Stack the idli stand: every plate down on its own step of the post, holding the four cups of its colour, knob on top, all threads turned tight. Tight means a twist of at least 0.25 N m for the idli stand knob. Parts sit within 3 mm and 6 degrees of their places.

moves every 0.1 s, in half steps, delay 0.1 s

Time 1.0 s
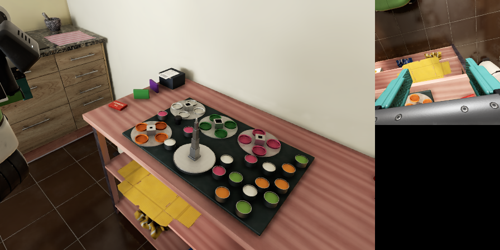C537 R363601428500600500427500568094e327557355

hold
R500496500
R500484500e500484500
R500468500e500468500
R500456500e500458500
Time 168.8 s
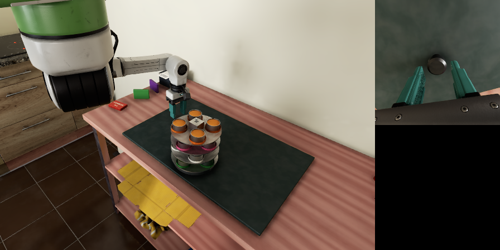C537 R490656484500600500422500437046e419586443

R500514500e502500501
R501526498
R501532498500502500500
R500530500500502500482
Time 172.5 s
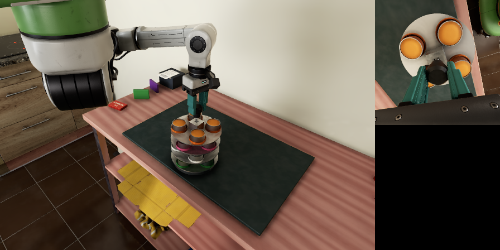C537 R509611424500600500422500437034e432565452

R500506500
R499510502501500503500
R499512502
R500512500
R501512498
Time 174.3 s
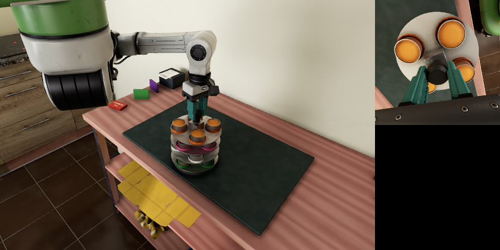C537 R509617425499600501422500437034e432568452

R500500500497586501500e499486502
R500500500499606502500
R500500500499608502500
R499500502499606502500
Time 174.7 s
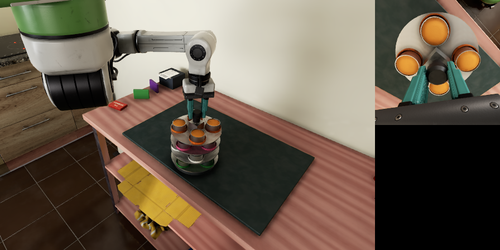C537 R509617425500600501400500492034e432566452

R499500502499606502500
R499500502499606502500
R500500500499606502500
R500500500499606502500e503506499
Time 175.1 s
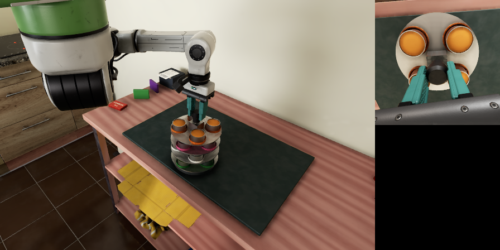C537 R509617425501600501424500564034e432565452

R499500502500606504500
R499500502501606503500
R499500502501606503500
R499500502501606503500e506498501
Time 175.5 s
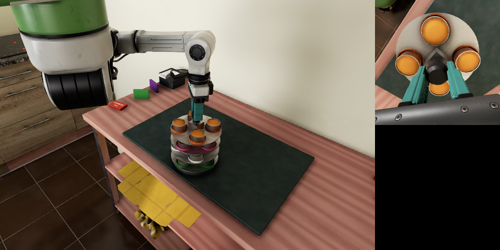C537 R509617425500600500491500600034e431566452

R499500502501606503500
R499500502501606503500
R499500502501604503500
R499500502501604503500e504506500
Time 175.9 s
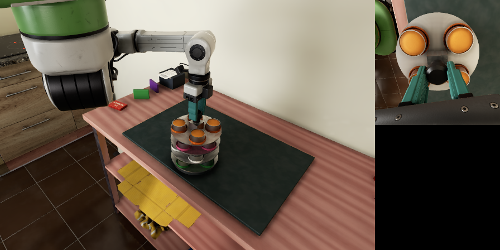C537 R509617425500600500564500577034e431565452

R499500502501606503500
R499500502501606503500
R499500502502606501500
R499500502502606501500
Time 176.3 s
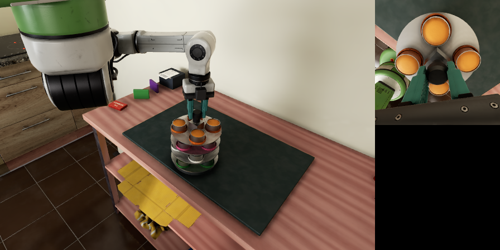C537 R509617425500600500598500520034e432566452

R499500502502606501500
R501500503502606501500
R501500503502606501500e504500500
R499500502502606501500
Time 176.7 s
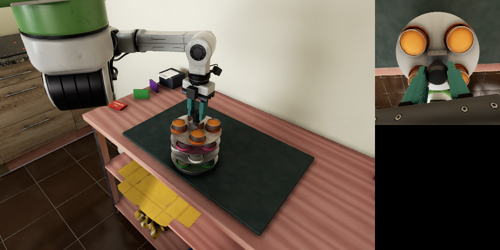C537 R509617425500600500584500445034e432565452

R499498502502606501500
R499498502500606500500
R499498502500600500500e501510498
R499498502502562501500
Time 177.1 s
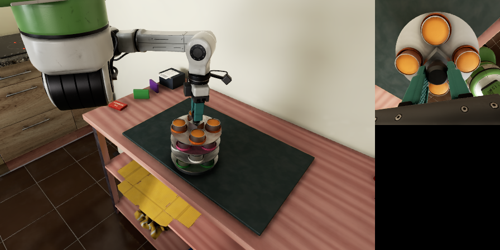C537 R509617425500600500512500401034e432564452

R502498501500522500500
R502498501500504500500
hold
R499498502502500501510
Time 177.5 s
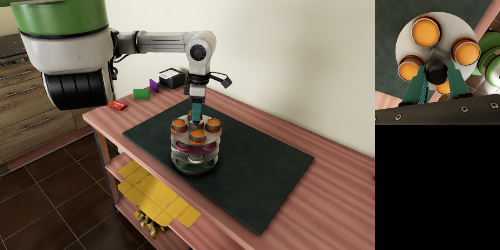C537 R509617425500600500492500400034e432566452

hold
hold
hold
R501500498500496500500
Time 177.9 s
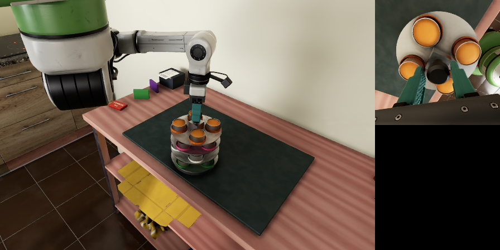C537 R509617425499600500492500400044e432566452

R501502498500484500500
R500502500500468500500
R498500499501436498500
R498498499501406498500
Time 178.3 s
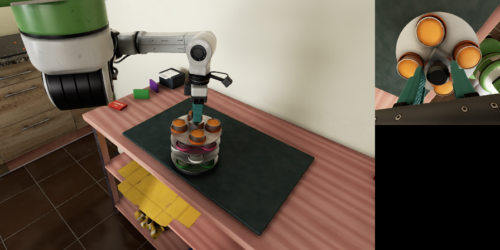C537 R509617425499600500510500401044e432567452

R501500498500392500500
R501500498500390500500e501484503
R500500500500390500500e498474503
R497498501500390500500
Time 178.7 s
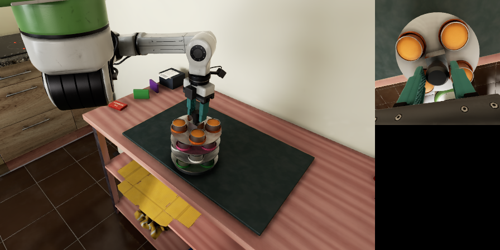C537 R509617425500600501577501437044e432568451

R500500500500390500500e498512499
R501498498500390500500
R501500498500390500500
R500500500500390500500e500502500
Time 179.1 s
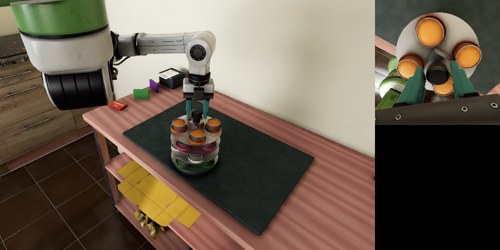C537 R509617425500600500600500503044e432568451

R500500500500390500500e498474503
R500498500502390501500
R500498500500390500500e500498500
R500500500500390500500
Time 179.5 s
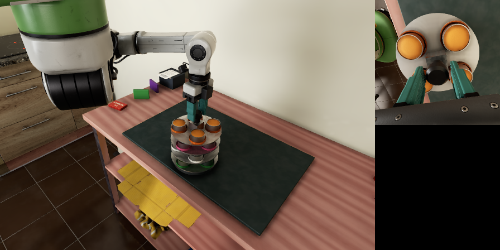C537 R509617425500600500559500581044e432567452

R498500499500390500500
R501500498500390500500e501512498
R500498500500390500500e498478503
R500498500500390500500e498476503
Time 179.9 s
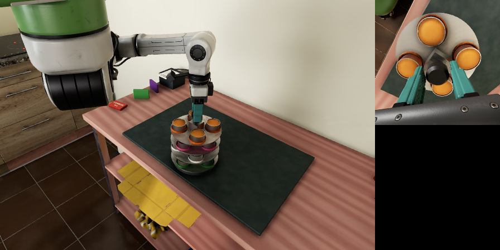C537 R509617425500600500492500600044e432569451

R498500499500390500500
R500500500500390500500e501510498
R500500500500390500500
R500500500500392500500
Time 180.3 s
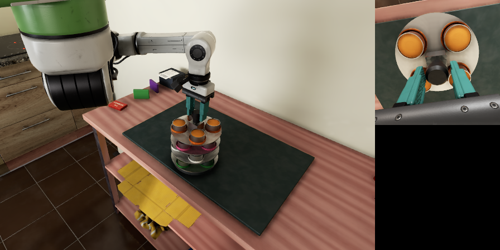C537 R509617425500600500416500555044e432568451

R501500498500392500500e500504500
R500498500500390500500e498476503
R500498500500390500500e498478503
R500500500500390500500
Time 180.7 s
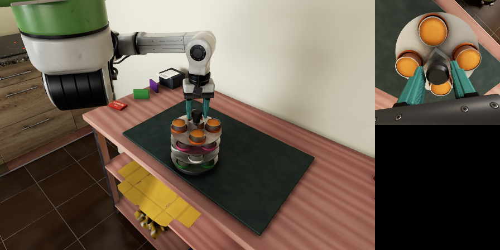C537 R509617425500600500403500477044e432567451

R500500500500390500500
R500498500500396500486e501510498
R498500499500430500500
R498500499500468500500
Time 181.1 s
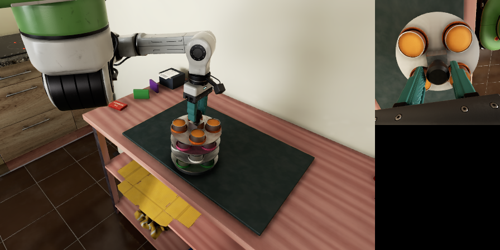C537 R509617425500600500445500416044e432569451

hold
hold
R500498500500500500494
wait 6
R502496501
hold
hold
R502496501500546500500
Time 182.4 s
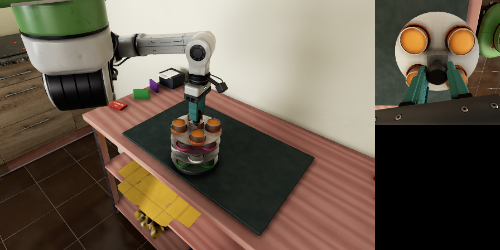C537 R509617425500600500452500413033e432569451

R500496500500594500500e501482503
R500496500500612500500
R500496500500614500500
R500496500500614500500e499486502
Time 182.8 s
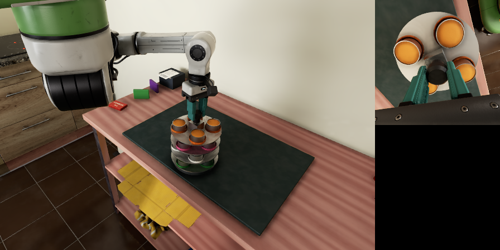C537 R509617425500600500414500450033e432567451

R500496500500612500500
R500496500500612500500
R500496500500614500500
R500496500500614500500
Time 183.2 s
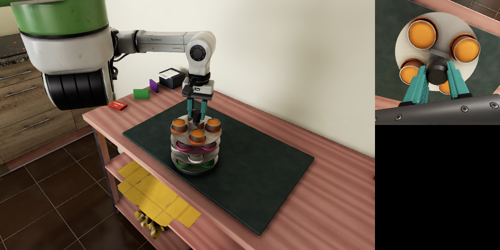C537 R509617425500600500405500530033e432565452

R500496500500612500500
R500496500500612500500e500506500
R500496500500614500500
R500496500500614500500
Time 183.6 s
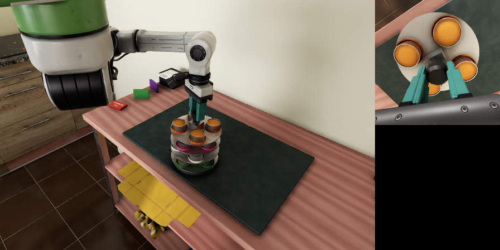C537 R509617425500600500458500591033e432565452

R500496500500606500500
R500496500500566500500e498508499
R499496502500524500500
hold
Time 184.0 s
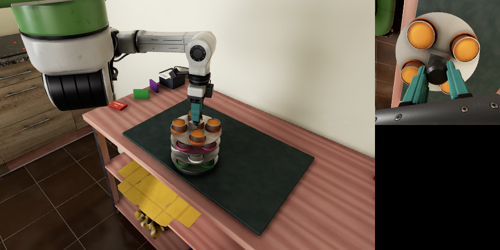C537 R510617425500600500526500596033e432566452

hold
R499496502500546500500
R499496502500592500500
R499496502500612500500
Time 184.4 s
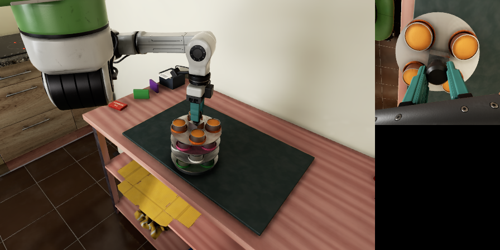C537 R510617425500600500532500595033e432566452

R499496502500612500500
R499496502500612500500
R499496502500614500500
R499496502500614500500e503502499
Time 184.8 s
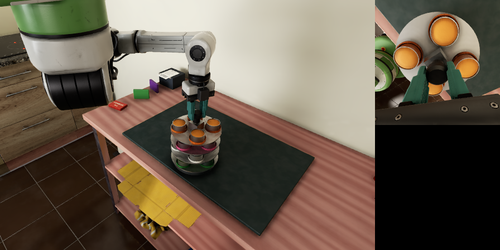C537 R509617424500600500594500533033e432565452

R499496502500614500500
R501496503500614500500
R501496503500614500500
R501494503500612500500e503502499
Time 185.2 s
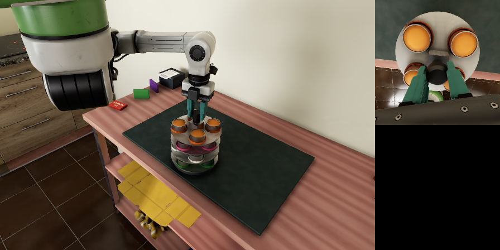C537 R509617424500600500588500452033e432565452

R501494503500612500500
R502494501500614500500
R502494501500606500500e502498501
R502494501500568500500
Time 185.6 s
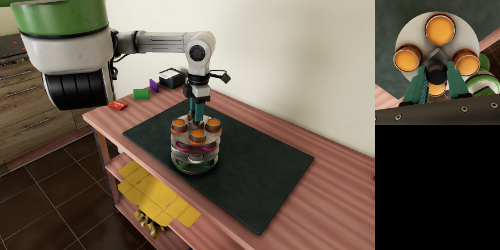C537 R509617424500600500534500406033e431566452

hold
hold
hold
R502494501500500500511
hold
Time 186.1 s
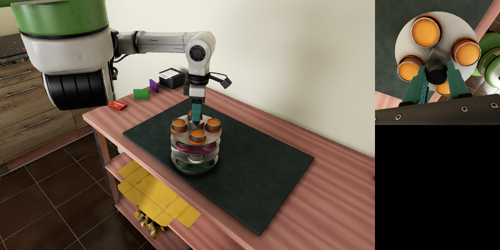C537 R509617425500600500493500400033e432566452

hold
hold
hold
hold
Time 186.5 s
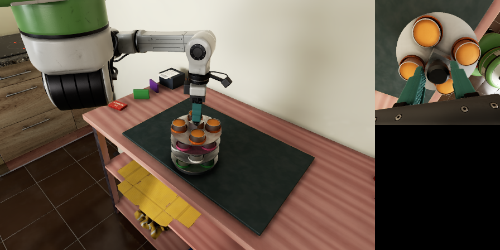C537 R509617425500600500493500400044e432566452

R498500499500474500500
R498500499500430500500
R500500500500400500500
R500500500502390501500
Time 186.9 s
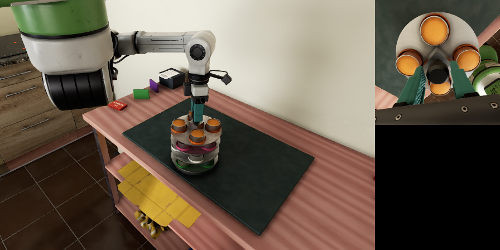C537 R509617425500600500526500404044e432567451

R501500498500388500500e502492501
R501498498500388500500e498480503
R498498499500388500500
R500500500500386500500e500504500
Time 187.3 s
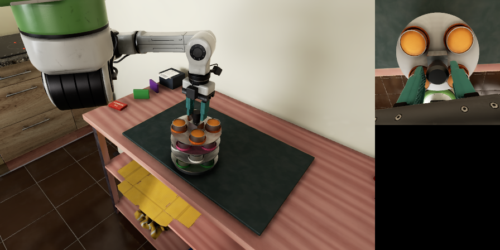C537 R509617425500600500589500454044e432566452

R500500500500386500500
R500500500500388500500
R500500500500388500500e501510498
R500498500500388500500e501478503
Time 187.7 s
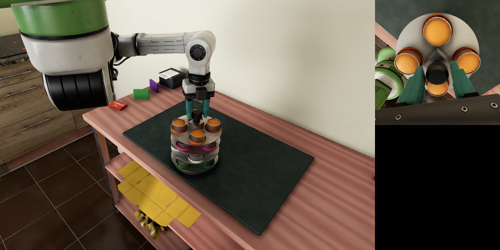C537 R509617425500600500594500534044e432569451

R498498499500388500500
R498500499500388500500e503494499
R500500500500386500500
R500498500500386500500
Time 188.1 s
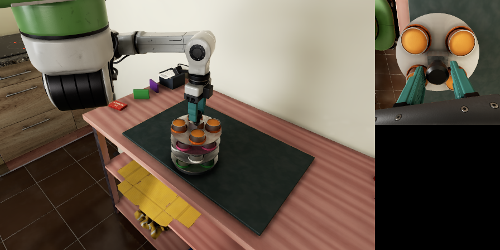C537 R509617425500600500548500588044e432567451

R501500498500388500500
R501500498500388500500e501486503
R500498500500388500500e500468504
R499498502500388500500
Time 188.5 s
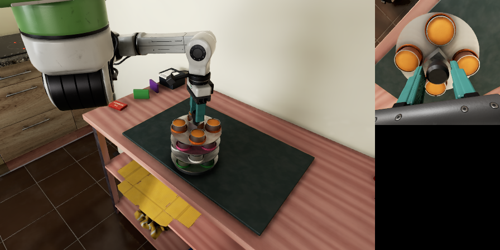C537 R510617425500600500467500594044e432568451

R500500500500388500500
R500500500500388500500e501512498
R500500500500388500500
R500500500500386500500e501510498
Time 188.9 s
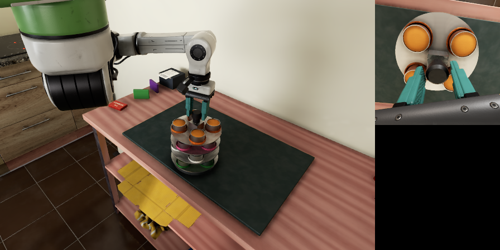C537 R509617425500600500408500540044e432568451

R499498497500386500500e498480503
R498498499500388500500e498474503
R500500500500388500500
R500500500500388500500
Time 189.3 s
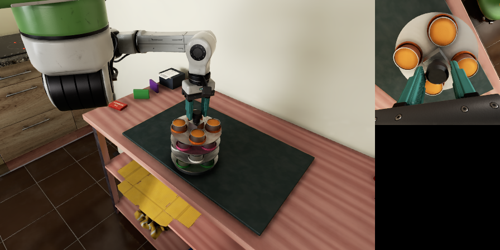C537 R509617425499600500414500450044e432566452

R500498500500410500486
R500498500501450498500e498500499
R500500500501482498500
R499500497500496500500
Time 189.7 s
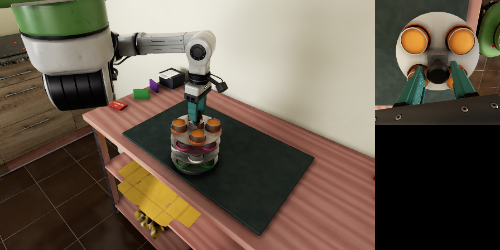C537 R509617425500600500451500413044e432568451

R501500498
hold
R500500500500500500493
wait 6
R502502501500546500500
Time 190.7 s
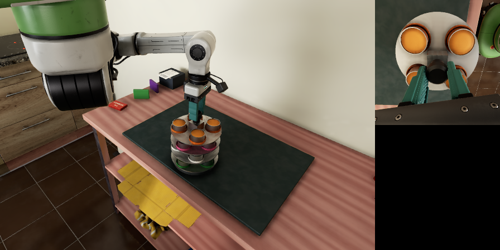C537 R509617425500600500452500412034e432568451

R502502501500594500500
R500502500500612500500e499484502
R500500500500614500500
R500500500500614500500
